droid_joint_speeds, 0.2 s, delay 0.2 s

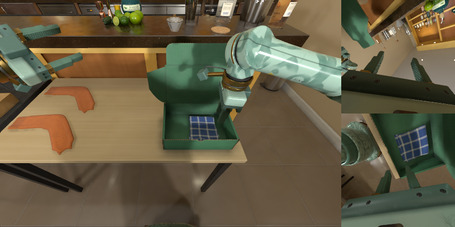R joints 97 41 -78 113 134 -124 34, 462 -169 203, 0 -1 -100, 99 -16 0, 36. L joints 78 88 -62 127 101 -6 133, 533 266 399, 78 -63 -1, 48 59 65, 70. Torso joints 259. Base. Head 0 49. Camera 178 -2 531, 66 0 -75, 0 -100 0

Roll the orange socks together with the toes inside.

[0.00, 0.00, 0.00, 0.00, 0.00, 0.00, 0.00, 0.67, 0.00, 0.00, 0.00, 0.00, 0.01, 0.00, -0.01, 0.36, 0.000, 0.022, 0.215, 0.00, 0.00, 0.00]
